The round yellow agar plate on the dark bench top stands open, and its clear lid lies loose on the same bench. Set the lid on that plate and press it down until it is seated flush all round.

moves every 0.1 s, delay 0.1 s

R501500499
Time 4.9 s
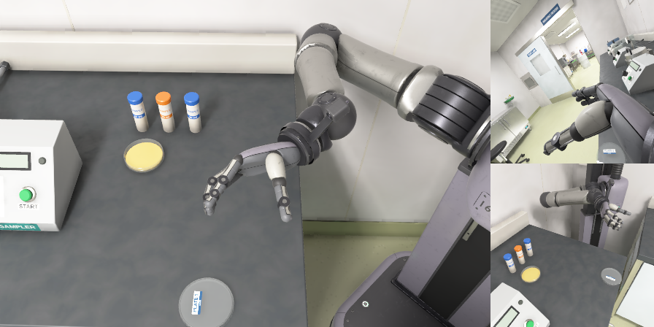C551 R501625331483514402401496517081t513490603i518589604m503590605r489590602e539643440

Rt500499500i500502500
Rt500493497i500508496m500505498r500502499
Rt500486492i500511493m500512493r500508496
Rt499483489i500517489m500516490r500512493
Rt500486488i500514489m500515488r500518488
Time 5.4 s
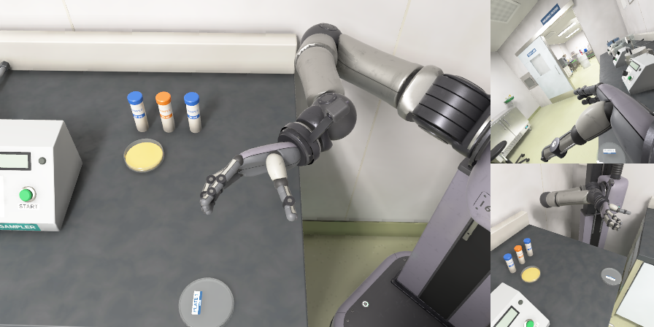C551 R501625331483514402401497517081t512477597i518599599m503600599r489597599e539643440

Ri500511491m500510492r500513490
Rt501496496r500508493
Rr500503497
Rt500500501i500499501m500499501r500499500
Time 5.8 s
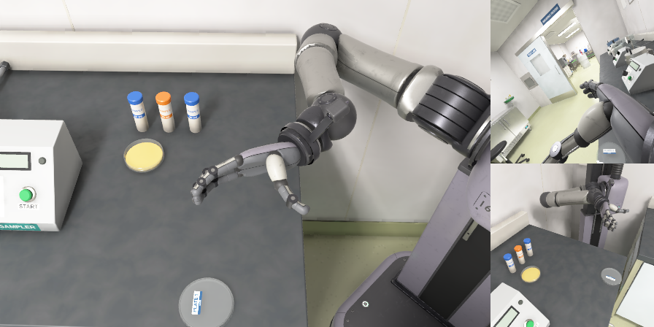C551 R501625331483514402401497517081t513469589i518610590m503610591r489610589e539643440

R500501499502500501500t500507506i500490508m500490507r500490507
R498504498505500502500t500509508i500494505m500496504r500494505
R497509497510501503500t500507505i500496502m500498501r500495504
R495513496514502505500t500499499i500495503m500497502r500498502
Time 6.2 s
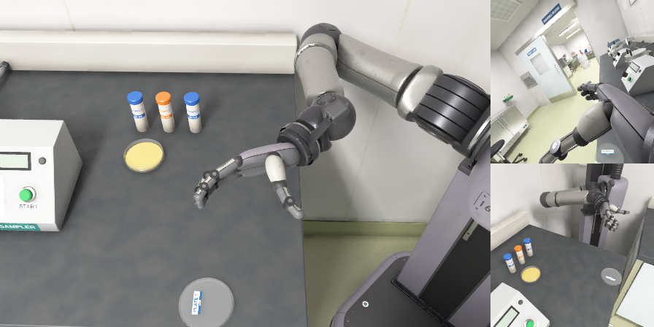C551 R501626330483518403402494517081t513476596i518603595m503605596r489603594e538642440

R495517496518502506500t500499499m500495504r500496503
R494519495520502507500t500501500r500497502
R495521495522502508500t500503502m500497502
R495522495522502508500t500504502
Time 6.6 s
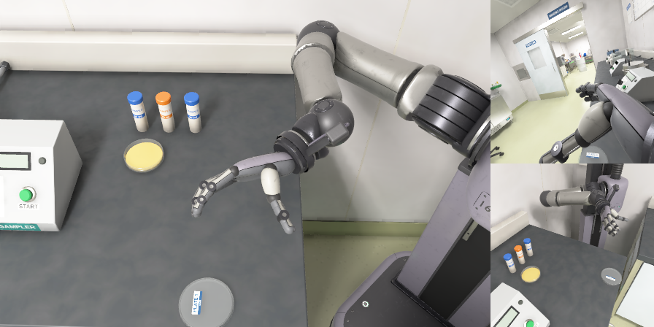C551 R498633329478538410403483516081t513477596i518599598m503600600r489600596e536639437

R495522495522502508500
R495522495522502508500t500503502i500497501m500498500
R496522495522502508500t500513505i500491504m500495501
R497523495522502508500t500501501i500501500m500499500
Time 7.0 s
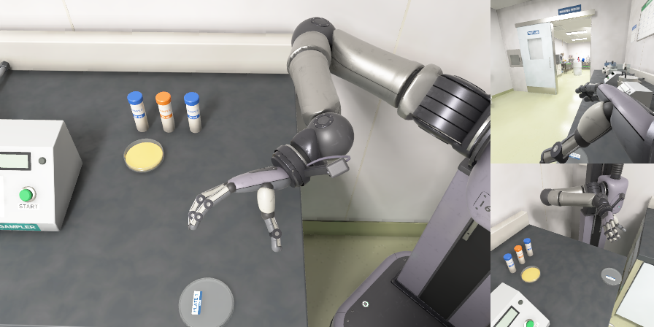C551 R496642328472557423406470512081t513483599i518595600m503597600r489600596e533635434

R497523495522502507500t500497499m500502500
R497523496522502507500
R497523496522503508500
R498523495522502508500
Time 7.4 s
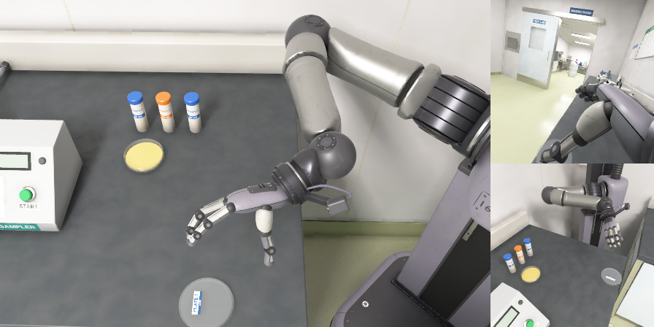C551 R495650328464572441409459505081t513480598i518599599m503599600r489600596e529630428

R498524495522502508500
R498524495522502508500
R498524495522502508500
R499524495522502508500
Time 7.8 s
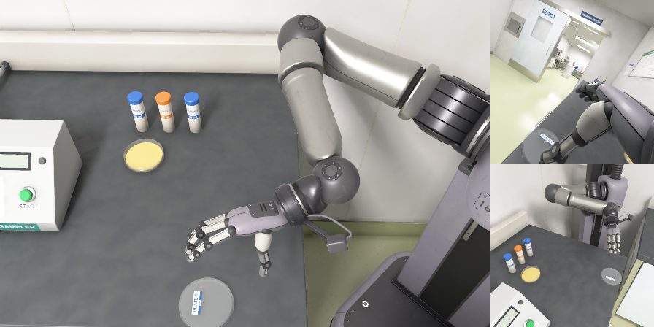C551 R493659327456581462413451496081t513480598i518599599m503599600r489600596e525625419

R499523496521502507500
R499521496519502507500
R499518497516502505500
R499513497512502504500
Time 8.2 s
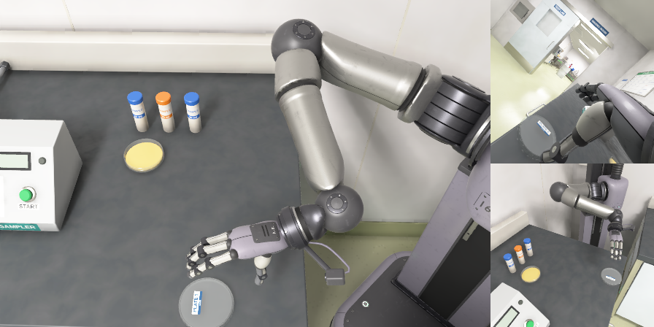C551 R492667326448584483417446486081t513480598i518599599m503599600r489600596e522621409

R500508498508501503500
R501504499
hold
hold
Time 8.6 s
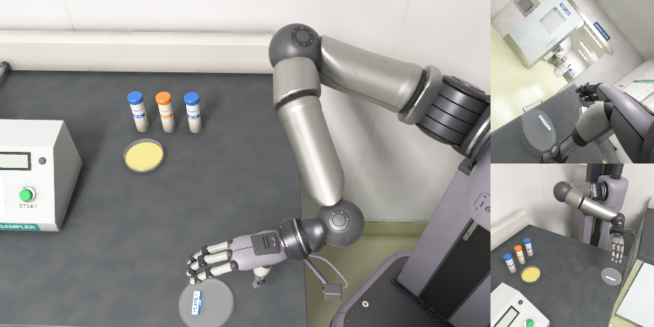C551 R492669326446584489418445483081t513480598i518599599m503599600r489600596e521620406

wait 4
R502498499
hold
hold
hold
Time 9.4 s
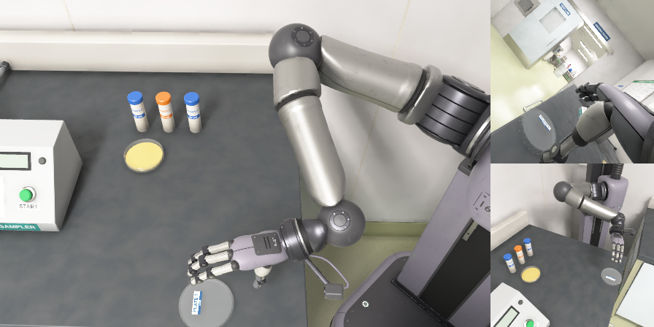C551 R492669326446584489418445483081t513480598i518599599m503599600r489600596e521620405

R500500499500500499500
R497502499500500495500
R493506498501500491500
R488510497502500485500e500505506
R484513496502499481500
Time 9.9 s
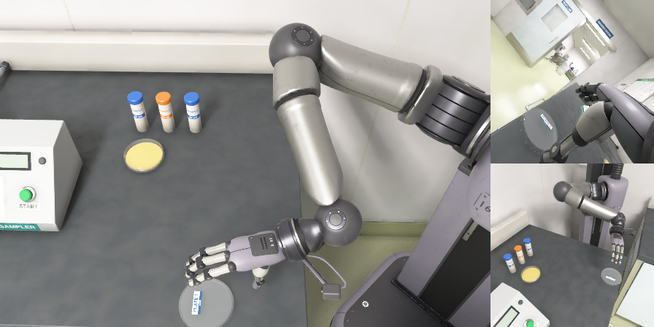C551 R491670326452587489415451482081t513480598i518599599m503599600r489600596e522620406

R483516496502499479500
R484517496502499478500
R486518496502499478500
R488518496502499478500
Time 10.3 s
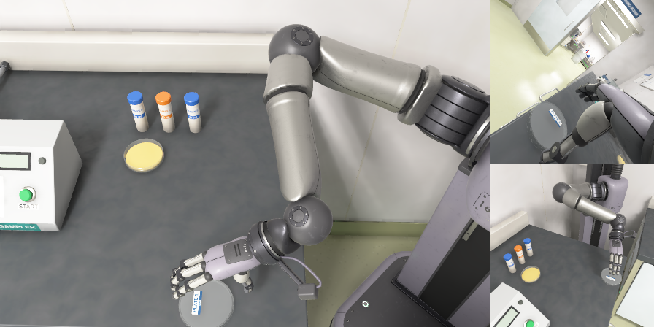C551 R486677325475597492405474480081t513480598i518599599m503599600r489600596e521621407

R492517497502500481500
R495516498501500484500
R498515499
R500516500
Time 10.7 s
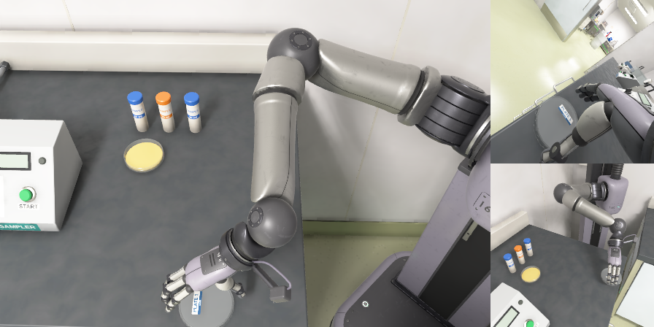C551 R483683324497600494402496480081t513480598i518599599m503599600r489600596e521622404

R501515500500500499500
R501514500
hold
R501504500
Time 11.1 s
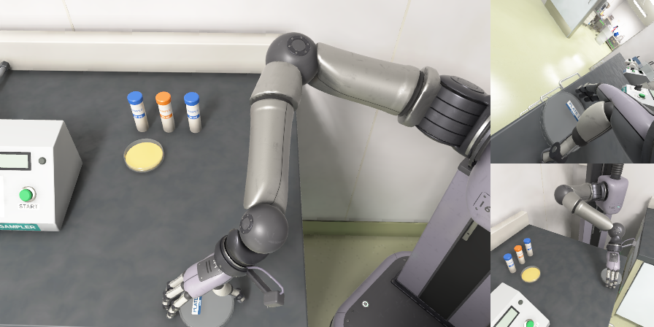C551 R483688324499600493402498480081t513480598i518599599m503599600r489600596e520623403

hold
Rt500503502i500495503m500496503r500496503
Rt500505502i500494503m500495503
Rt500505502i500494503m500494503r500495503
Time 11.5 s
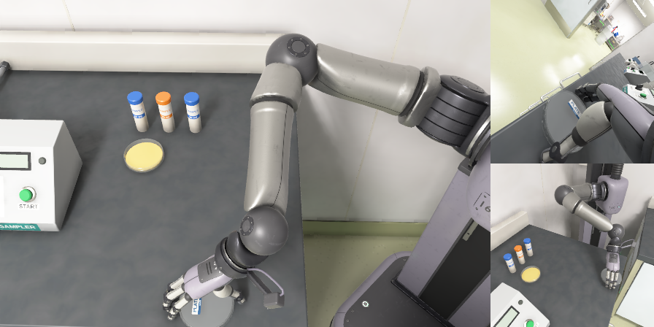C551 R483688324499600493402497480081t513481599i518595601m503599601r489597598e520623403

Ri500495503m500493503r500494503
Rm500492503r500494503
Ri500495502m500492503r500495502
Rt500503502i500494502m500492503r500495501
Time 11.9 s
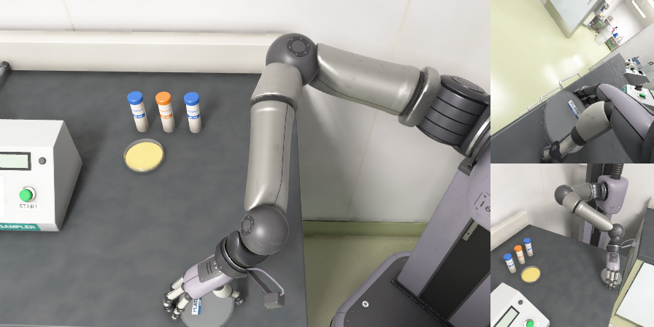C551 R483688324498600493402497480081t513483600i518589604m503597602r490590602e520623404

Rt500504502
Rt500504503i500498501m500492503r500494500
Rt500506503i500496501r500494500
Rt500507503i500493501m500492502r500494500
Rt500503501i500498501m500495501r500494500
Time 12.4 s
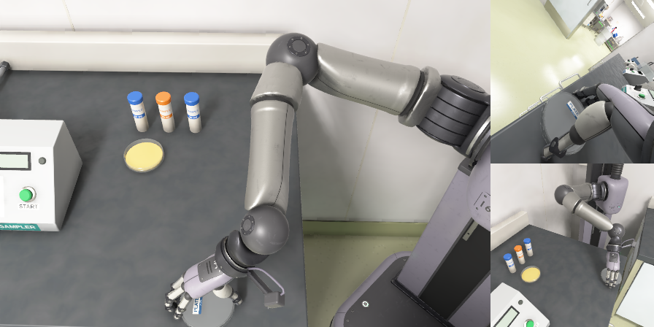C551 R483687324498600493402497480081t513484601i518587605m503595603r490584602e520623404

Rt500508503i500498501r500500501
Rr500501500
hold
R501501500i500496501r500499500
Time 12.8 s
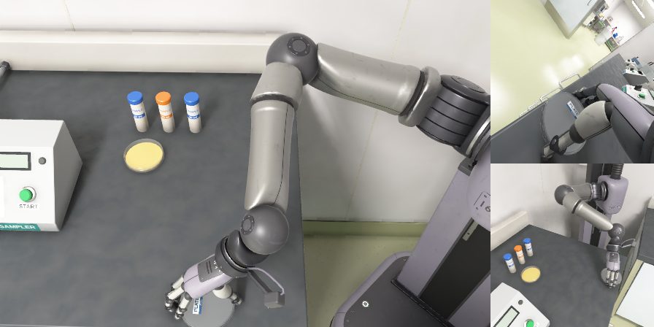C551 R483687324498600493402497480081t513485602i518587605m503595603r489584602e520623404

R501498500t499507502
R501493500
R501488500
R501483499r501498501
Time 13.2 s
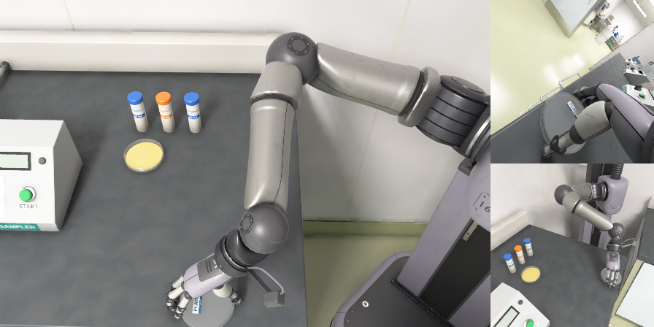C551 R483686324499600493402498480081t513487602i518587605m503591604r489584602e520622404

R501482499i499495501
R501487500t500505502
Ri499496501r500499500
hold
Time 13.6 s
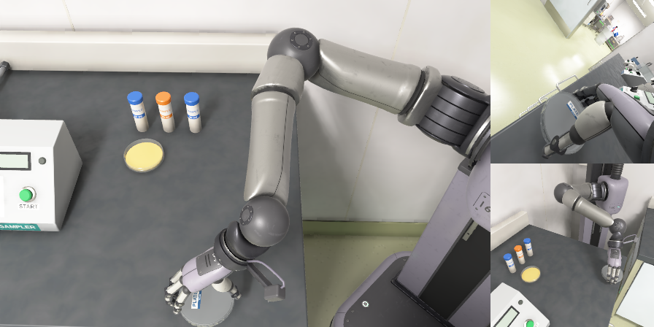C551 R483681324499600493402498480081t513486602i518586605m503591604r490584602e521621405

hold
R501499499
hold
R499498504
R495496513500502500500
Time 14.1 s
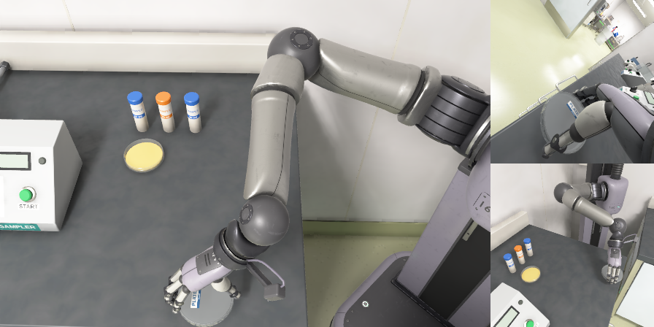C551 R483681324499600493402498480081t513486602i517587605m503591604r489585602e521621405

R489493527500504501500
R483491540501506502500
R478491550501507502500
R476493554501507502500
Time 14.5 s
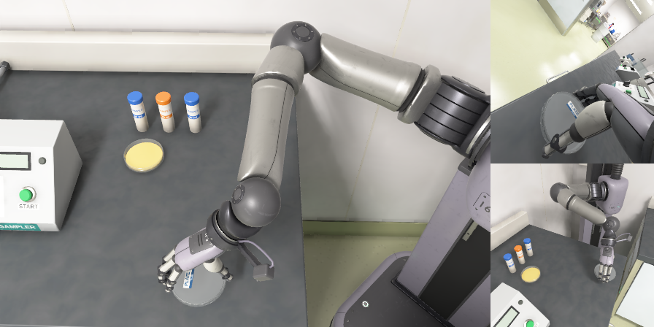C551 R478679336497600494401496486081t513488603i517586605m503591604r489584602e523623414

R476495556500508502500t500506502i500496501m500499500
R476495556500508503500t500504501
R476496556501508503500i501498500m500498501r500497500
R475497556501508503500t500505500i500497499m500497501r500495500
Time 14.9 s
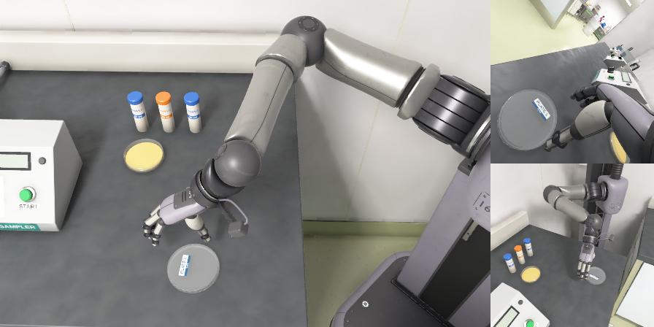C551 R469677355494600494400494495079t513494605i517582606m503590605r489583602e529631427

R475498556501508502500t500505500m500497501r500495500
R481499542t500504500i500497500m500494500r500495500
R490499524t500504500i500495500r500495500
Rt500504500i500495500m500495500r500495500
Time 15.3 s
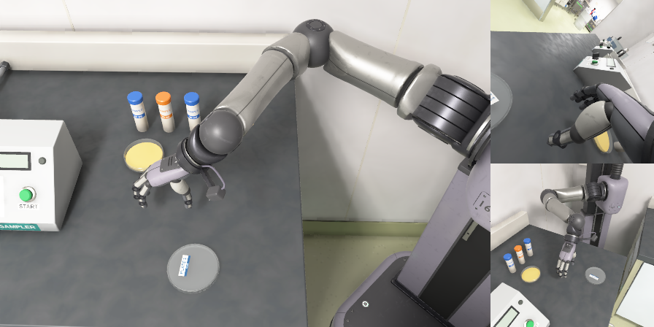C551 R462677371492600495400492501069t513499605i517577605m503584605r490576602e533637434

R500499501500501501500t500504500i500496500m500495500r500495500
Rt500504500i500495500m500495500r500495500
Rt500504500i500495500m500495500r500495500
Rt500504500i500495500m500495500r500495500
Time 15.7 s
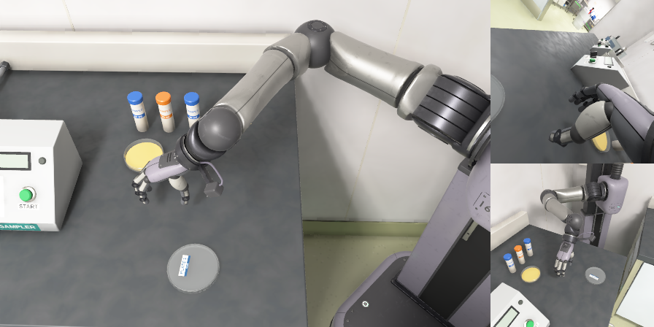C551 R462677371491600495400492502058t513504605i517571605m504578605r490570602e534637435

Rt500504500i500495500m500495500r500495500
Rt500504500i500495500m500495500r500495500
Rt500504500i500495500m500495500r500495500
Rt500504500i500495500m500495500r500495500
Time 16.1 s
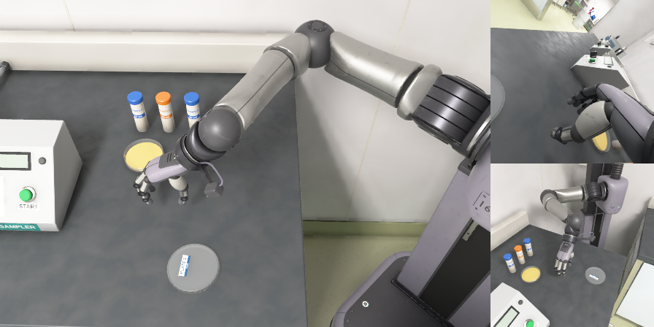C551 R462677371491600495400492502047t513509605i517565605m504572605r490564602e534637435

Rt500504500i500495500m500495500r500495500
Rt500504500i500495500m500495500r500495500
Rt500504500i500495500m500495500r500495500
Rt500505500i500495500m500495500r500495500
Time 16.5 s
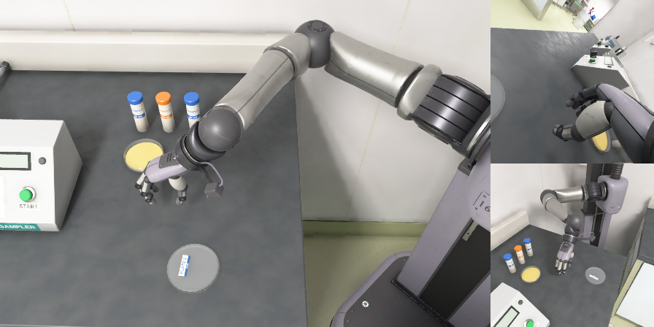C551 R462677371491600495400492502037t513513605i517559605m504566605r490558602e534637435

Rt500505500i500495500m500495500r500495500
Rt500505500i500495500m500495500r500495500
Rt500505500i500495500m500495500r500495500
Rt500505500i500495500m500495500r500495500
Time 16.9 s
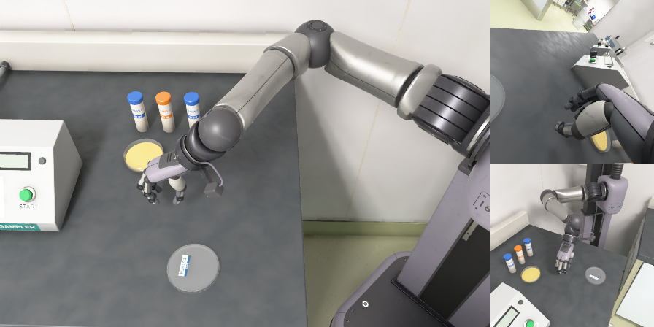C551 R462677371491600495400492502025t513519605i517553605m504560605r490552602e534637435

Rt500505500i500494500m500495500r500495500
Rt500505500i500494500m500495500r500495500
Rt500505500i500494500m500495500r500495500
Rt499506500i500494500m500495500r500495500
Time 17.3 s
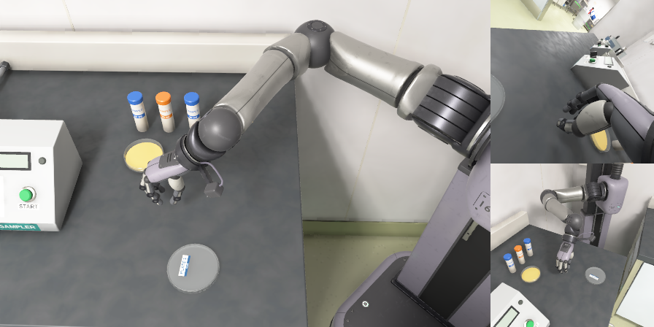C551 R462677371491600495400492502012t513525605i517546606m504554605r490546602e534637435

Rt499506500m500495500
Rt500506500m500495500
Rt500501500i500502500m499500500r500505500
R502497496t500490500i500513500m500510500r500515500
